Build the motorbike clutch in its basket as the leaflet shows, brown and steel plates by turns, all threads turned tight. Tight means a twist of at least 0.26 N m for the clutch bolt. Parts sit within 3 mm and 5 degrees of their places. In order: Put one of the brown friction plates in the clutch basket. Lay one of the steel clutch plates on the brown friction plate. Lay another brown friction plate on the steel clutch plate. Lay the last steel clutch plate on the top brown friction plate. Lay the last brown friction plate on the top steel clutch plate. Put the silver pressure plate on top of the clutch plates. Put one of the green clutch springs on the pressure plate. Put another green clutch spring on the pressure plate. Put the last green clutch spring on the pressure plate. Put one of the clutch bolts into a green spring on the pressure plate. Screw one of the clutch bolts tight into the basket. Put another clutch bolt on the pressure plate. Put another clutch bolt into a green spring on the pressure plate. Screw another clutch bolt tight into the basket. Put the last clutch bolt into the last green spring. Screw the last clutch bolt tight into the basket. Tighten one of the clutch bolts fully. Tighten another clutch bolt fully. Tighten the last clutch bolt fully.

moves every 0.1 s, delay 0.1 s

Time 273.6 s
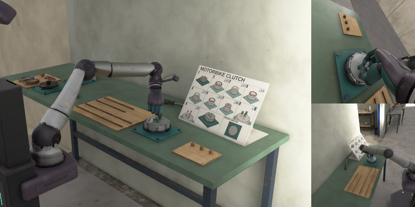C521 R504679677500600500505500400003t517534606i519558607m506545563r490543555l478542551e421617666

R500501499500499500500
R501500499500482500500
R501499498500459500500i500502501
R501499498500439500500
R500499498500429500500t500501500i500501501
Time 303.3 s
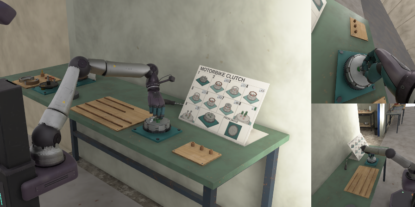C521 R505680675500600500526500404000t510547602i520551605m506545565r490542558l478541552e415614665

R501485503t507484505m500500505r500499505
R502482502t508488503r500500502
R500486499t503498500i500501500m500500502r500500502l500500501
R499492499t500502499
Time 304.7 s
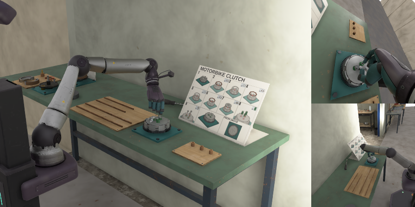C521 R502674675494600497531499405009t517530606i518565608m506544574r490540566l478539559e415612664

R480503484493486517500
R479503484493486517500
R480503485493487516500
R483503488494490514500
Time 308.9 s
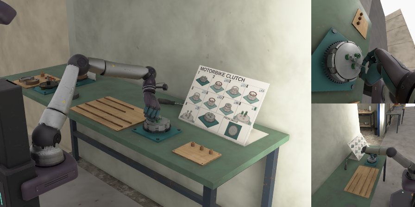C521 R492680667467592481551500414000t517536606i519552608m507544564r490541557l479541552e415611663

R499491499
R498489499t501504498m500500499r500502499
R498489498
R498490498
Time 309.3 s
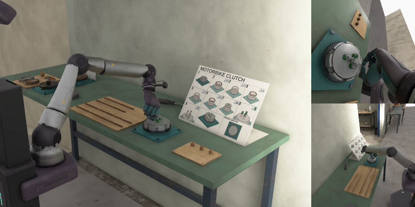C521 R492677667467593481551500414000t517536606i519552608m507545563r490543556l478542551e414610662

hold
R499497499
hold
hold
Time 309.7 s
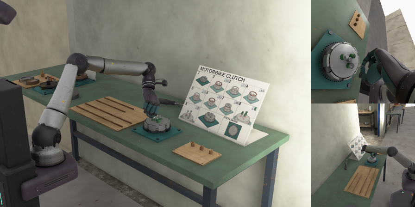C521 R491675667467593481550500414000t517536606i519552608m507545563r490543556l478542551e414609661

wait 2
R500499499
R501498498501499500500
R503496495502495499500
R505496491504489498500
R509497487506482497500
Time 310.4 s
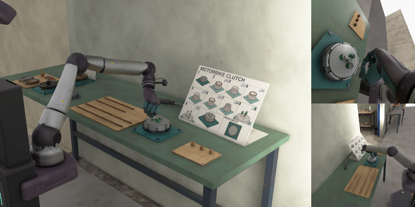C521 R492674666468593481552501414000t517536606i519552608m507545563r490543556l478542551e413608661

R512499483508476496500
R515501479509472495500
R515502477509469495500
R516502477510468495500
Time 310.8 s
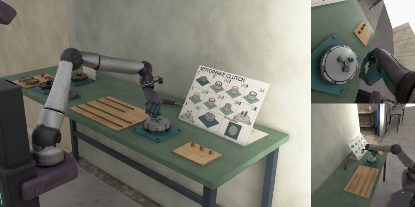C521 R496674662475595482570505429000t517536606i519552608m507545563r490543556l478542551e409601654

R516502476510467495500
R517502476510467494500
R517503475510467494500
R517504476510467495500
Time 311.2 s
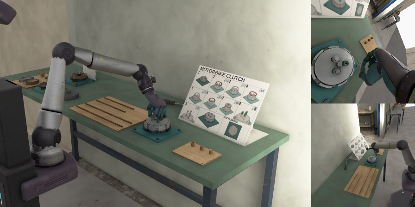C521 R501674654486598485591507459000t517536606i519552608m507545563r490543556l478542551e404592640

R517504475511467495500
R517504475511467496500
R518503475511468496500
R519504475511470499500
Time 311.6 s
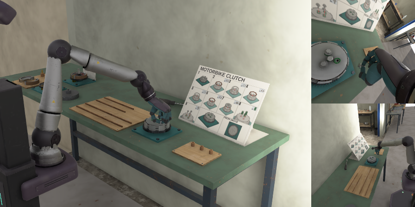C521 R507676647494600493600505496000t517536606i519552608m507545563r490543556l478542551e405587626

R520505476510471501500
R521507475510471504500
R523508476511470506500
R524509475511469508500
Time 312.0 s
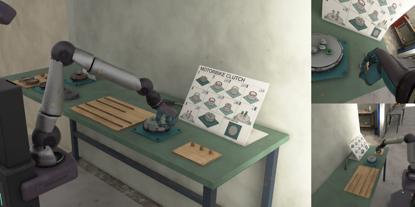C521 R513677640494600503596505529000t517536606i519552608m507545563r490543556l478542551e412587615

R525510475512468509500
R525510475512468510500
R525511475512468510500
R524511475511468510500
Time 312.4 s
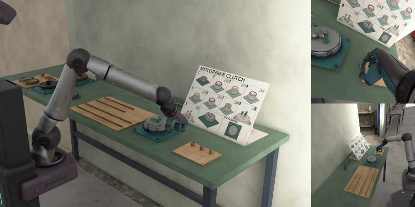C521 R521680632482598510579508560000t517536606i519552608m507545563r490543556l478542551e430593606

R524512475511469510500
R524512475511469511500
R523512476511469511500
R521512478510471510500
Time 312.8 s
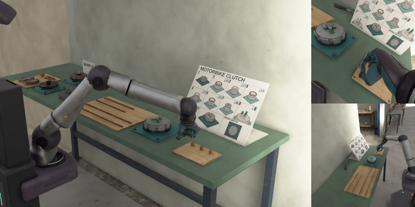C521 R529683625466593513552507585000t517536606i519552608m507545563r490543556l478542551e451608598

R518513480508474509500
R514514484506480507500
R509514489504486505500
R504512494503492503500
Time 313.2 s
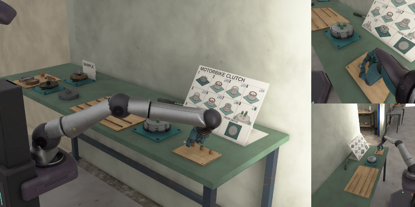C521 R535687618454588510524502597000t517536606i519552608m507545563r490543556l478542551e468635593

R501509498
R500506499
Rt502504499
hold
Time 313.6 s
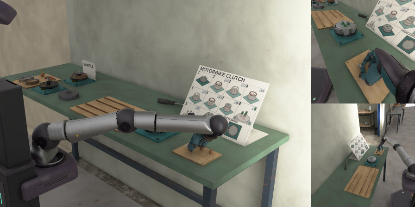C521 R536690616451587509517500599000t517536606i519552608m507545563r490543556l478542551e473647593

hold
hold
hold
hold
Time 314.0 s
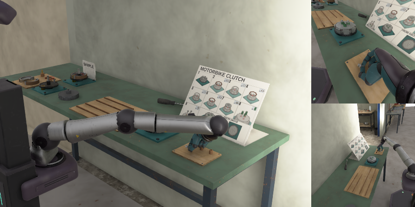C521 R536691616451586509517500599000t518536606i519552608m507545563r490543556l478542551e473648593

hold
R498500500
hold
hold
hold
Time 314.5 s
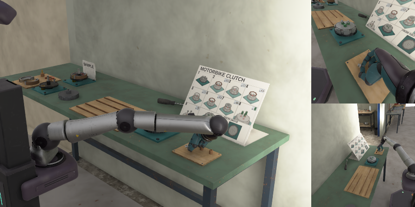C521 R536690617450586509517500599000t518536606i519552608m507545563r490543556l478542551e473647593

hold
R498501500500500497500
R496502500499500495500
R494502498498500491500
R492503497497500488500
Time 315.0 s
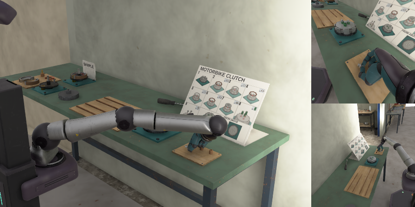C521 R536691617452587509517500599000t518536606i519552608m507545563r490543556l478542551e472643592

R491504497498500487500
R492506498498500489500
R494508499
R497509499
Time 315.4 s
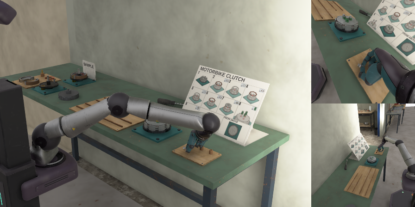C521 R534692616464593506517500599000t518536606i519552608m507545563r490543556l478542551e465629592

R499509499
R500508499
R501507500
R501505500
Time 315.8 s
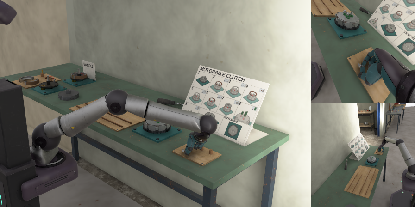C521 R533695615466594506517500599000t518536606i519552608m507545563r490543556l478542551e465628592

R501503500
R501503500
hold
hold
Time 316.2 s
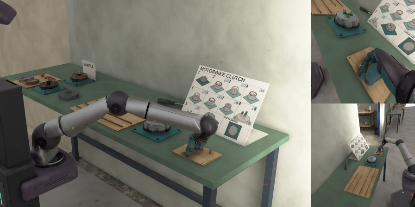C521 R534696615466594506517500599000t519536606i519552608m507545563r490543556l478542551e465629592

hold
Rt499503499i500497499
Rt500501500i500499500
Rt500499500i500501500
Rt500497500i500503500
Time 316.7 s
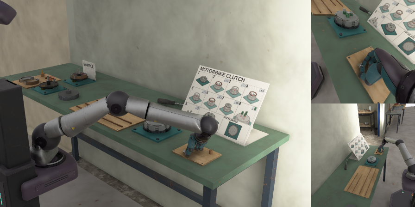C521 R534696615466594506517500599000t519536606i519552608m507545563r490543556l478542551e465629592

R499503500t500495500i500505500
Rt498487501i498517500m500499505r500498504l500498504
Rt498486501i497518500m500498507l500499503
Rt497488501i497517500m500498508r500498507l501498506
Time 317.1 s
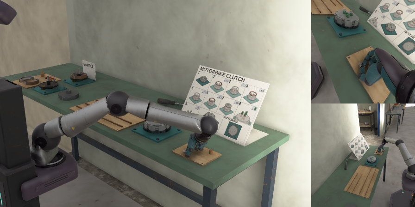C521 R534696615466594506517500599005t519531605i519558607m507544564r490543556l478541552e465629592

Rt498491501i498510500m499500506r500500504l500500503
R499500499t499498501i500501501m499501505r500499506l501499505
R499498499t500503500i501494500m500501501r500499502l501500502
R500493499500500499500t500506499i501491499m500500497r500500498l501500498
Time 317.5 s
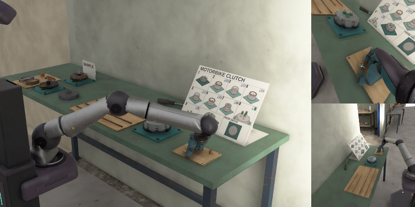C521 R534696616466594506517500599023t517521606i516574607m506543573r490541563l478540557e465629592

R500489500500500497500r500500497l501500497
R499486500499500492500m500500497r500500497
R497488500498500487500t500500501i500501501m500500504r500500504l500499503
R496490500497500482500t500497501i500500501m500500504r500500504e474460506
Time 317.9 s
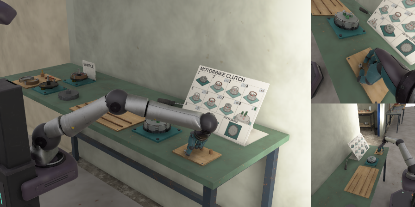C521 R535693615469595505517500599013t517527605i518566606m506543570r490540562l479540556e464626592

R495492500496500479500t500501500i500497500m500500501r500500501l500500501
R494493500496500477500t500500501i500501501m500501501r500500501l500500501
R494494499496500476500
R494494499496500476500m500500502
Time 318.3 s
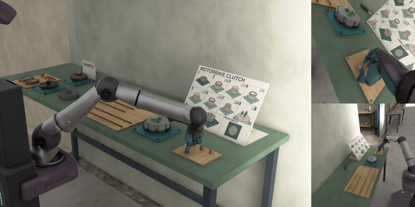C521 R534690615490599502517500599013t517527606i518565607m506543572r490540564l479539558e455613593

R494494499496500477500
R494495500496500477500
R494496500496500479500
R495497500496500482500
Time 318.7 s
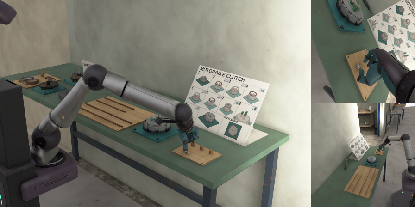C521 R534688615516599498517499599014t517526607i518568608m506543574r490540566l479539559e444603593

R496498499497500487500
hold
hold
hold
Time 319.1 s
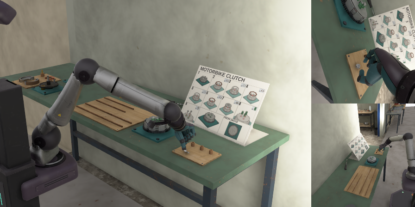C521 R533687615532594494517500599014t517526607i518568608m506543574r490540566l479539559e437598593

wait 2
R499498500500500498500
R499495500499500495500
R497494501498501489500
R496495502497501483500
